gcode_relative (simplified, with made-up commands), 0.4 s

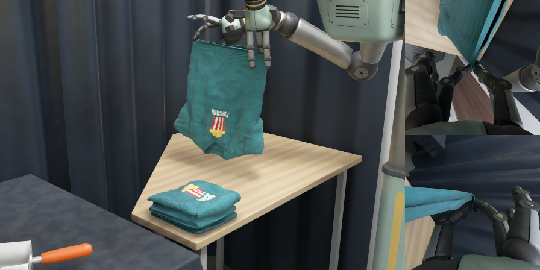R 620 4 1175, 78 53 -34, 30 16 94, 0, tips 0 -8 145, 23 77 145, 0 8 148, -23 78 145. L 369 -8 1171, 9 -50 -86, 35 -80 50, 0, tips 0 10 145, 23 -78 145, 0 -6 149, -23 -77 146. Base. Camera -479 1261 1353, 62 -73 -29, -76 -65 1

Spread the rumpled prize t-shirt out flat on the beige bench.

T1 G91 G1 X-0.3 Y-35.4 Z-2.4 A9.3 B1.8 C-5.2 S0.6
T2 G91 G1 X-1.1 Y-44.1 Z-3.1 A-0.7 B-0.2 C-0.1 S0.0
T2 M100 (thumb) 0.0 -1.8 -0.1
T2 M100 (middle) 0.0 1.9 -1.8
